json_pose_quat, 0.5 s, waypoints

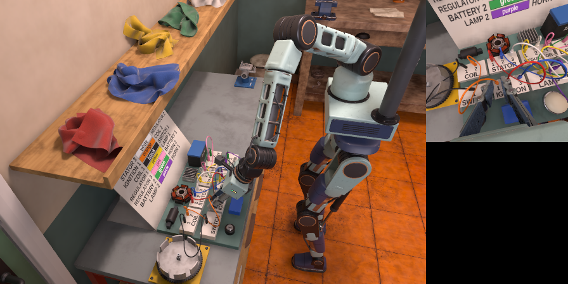R 438 461 866, 51 -1 -86, 0 -100 1, 22. Base. Camera 244 1104 1721, 21 -72 -66, -97 -25 -3
{"arm": {"position": [0.438, 0.461, 0.866], "rotation": [0.004, 0.964, 0.001, 0.264], "gripper": 0.022}, "base": [0.000, 0.000, 0.000]}

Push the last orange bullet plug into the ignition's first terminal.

{"arm": {"position": [0.420, 0.450, 0.950], "rotation": [0.004, 0.965, 0.001, 0.263]}}
